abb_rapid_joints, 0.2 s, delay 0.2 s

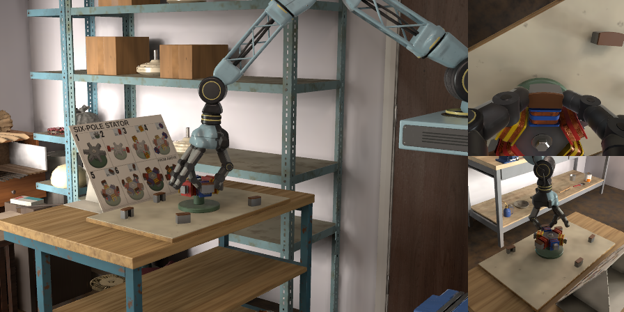R joints -33 51 1 88 1 37 -28, 689 437 963, 4 6 -100, 48 88 7, 34, tips 0 -30 175, 30 105 172, 0 27 178, -30 99 175. Torso joints 635. Camera -572 1931 1385, 60 -78 -17, -79 -61 0
MoveAbsJ [-33.3,50.6,1.4,88.5,1.1,37.3,-28.1], vmax, fine, tool0;
g_MoveTo 33.7;
Set_thumb [0.0,-30.0,175.3];
Set_index [30.3,105.3,172.0];
Set_middle [0.0,27.0,177.7];
Set_ring [-30.3,99.0,175.0];
Set_torso [634.9];

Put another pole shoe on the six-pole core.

MoveAbsJ [-33.2,51.2,1.4,88.5,1.0,36.6,-28.1], vmax, fine, tool0;
g_MoveTo 18.8;
Set_thumb [0.0,-13.0,169.3];
Set_index [30.3,105.2,172.0];
Set_middle [0.0,-0.1,167.7];
Set_ring [-30.3,98.8,175.1];
